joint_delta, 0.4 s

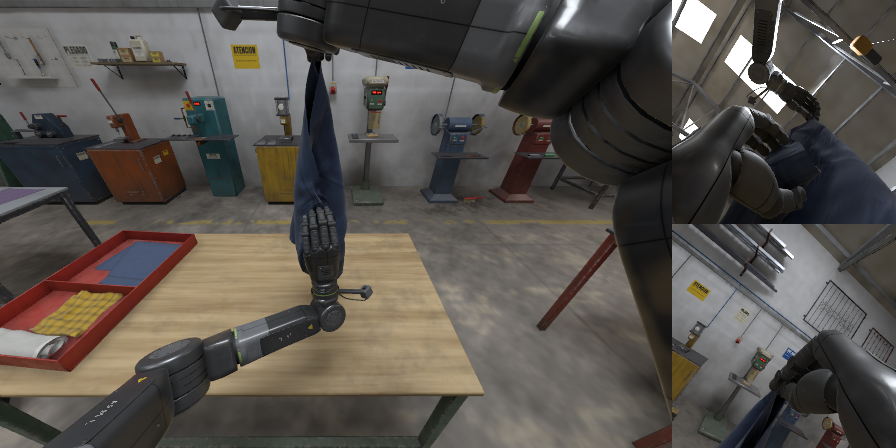R joints 133 5 -100 66 46 -62 77, 623 38 1536, 82 0 -57, 57 0 82, 0, tips 11 50 122, 22 48 125, 2 54 128, -13 47 122, -28 49 109. L joints 52 13 -77 77 -108 -90 106, 529 25 1224, 81 18 56, 54 12 -83, 54, tips 15 -13 124, 21 -81 125, 4 -81 125, -12 -81 122, -28 -84 109. Torso joints 383. Base. Camera 83 0 1496, 84 -1 -54, -1 -100 0

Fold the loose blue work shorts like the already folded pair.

R500500500500499500500500t510534478i496477488m503481490r500501500l500500500 L500499500499499499501478t500486500i500512500m500512500r500512500l500512500 B500500500
